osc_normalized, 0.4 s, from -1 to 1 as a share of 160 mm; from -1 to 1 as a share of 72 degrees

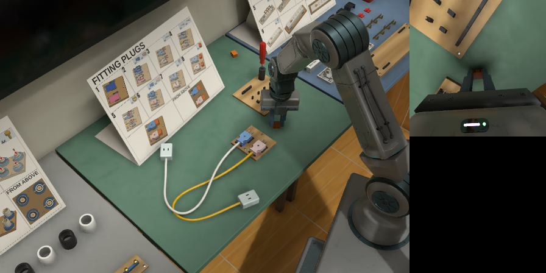R 432 -233 778, 0 1 -100, -91 -42 0, 21. Base. Camera 147 788 1932, 30 -57 -76, -90 -44 -2

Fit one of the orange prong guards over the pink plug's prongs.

[0.000, 0.019, 0.120, 0.000, 0.000, -0.028, 0.99, 0.000, 0.000, 0.000]
